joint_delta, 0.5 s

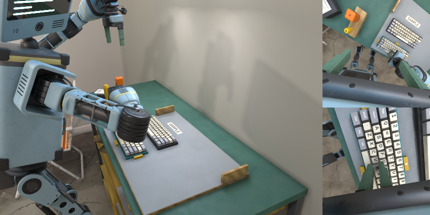R joints 75 65 -76 140 70 -81 1, 311 -224 928, 7 15 -99, 95 -31 2, 14. L joints 135 -7 -73 57 -71 115 -107, 426 -70 1316, 0 0 -100, 0 -100 0, 110. Torso joints 478. Base. Camera -185 -1127 1516, 58 70 -43, 75 -66 -5

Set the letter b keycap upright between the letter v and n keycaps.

R488500491492488512462495 B500500500
